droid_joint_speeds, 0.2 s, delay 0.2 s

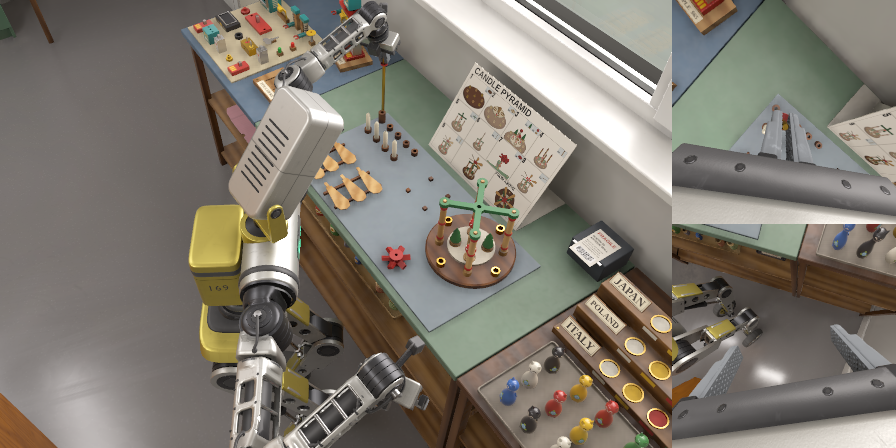R joints 100 95 -70 124 116 -97 -24, 304 -334 290, 17 30 -94, 87 -50 0, 110. L joints 93 87 -68 58 66 -92 26, 347 741 270, 19 32 -93, 86 -51 0, 7. Torso joints 361. Base. Camera 225 -881 1508, -2 62 -78, 100 -1 -4

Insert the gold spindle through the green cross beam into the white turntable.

[0.00, 0.00, 0.00, 0.00, 0.00, 0.00, 0.00, 0.00, -0.02, 0.04, 0.11, 0.63, 0.25, -0.20, -0.06, 1.00, 0.000, 0.000, 0.000, 0.00]
